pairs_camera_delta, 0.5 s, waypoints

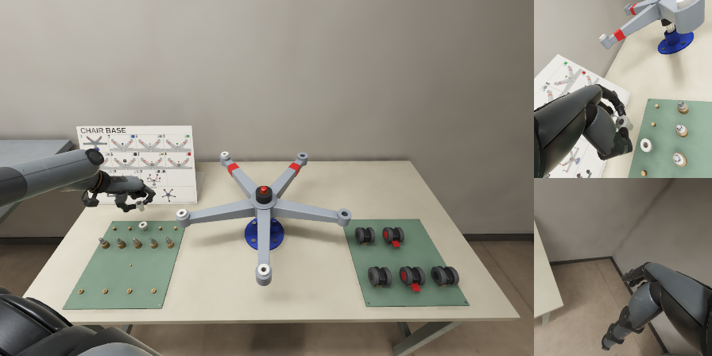R 707 181 312, 1 74 68, 85 -37 39, 96, tips 17 -13 122, 29 106 123, 6 107 125, -18 107 121. L -412 89 780, -1 73 68, -70 49 -53, 9, tips 17 -28 107, 25 -63 109, 6 -44 64, -13 -42 57. Base. Head 23 43. Camera 716, 0 -73 -68

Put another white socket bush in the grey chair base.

R: position x=+0 y=+0 z=+0 | L: position x=+115 y=-42 z=-20 rotation rx=+0.0 ry=+0.0 rz=-0.7 grip=-9 thumb thumb_x=+0 thumb_y=-5 thumb_z=-2 index index_x=-1 index_y=+7 index_z=-3 middle middle_x=+0 middle_y=-1 middle_z=-1 ring ring_x=+0 ring_y=+0 ring_z=+0 | base forward=+0 left=+0 turn_left=+0.0
